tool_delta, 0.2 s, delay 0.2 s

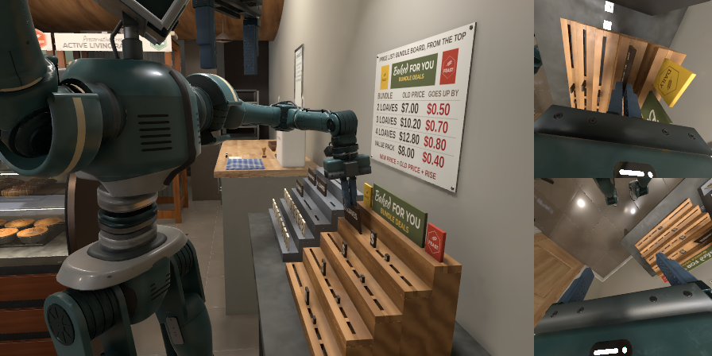R -52 -55 532, 0 100 0, 42 0 91, 110. L 219 260 873, 14 99 -4, 99 -14 8, 5. Base. Camera 1288, 0 22 98, 100 0 0

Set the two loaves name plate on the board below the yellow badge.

R500500500 L499504508510503499495 B500500500
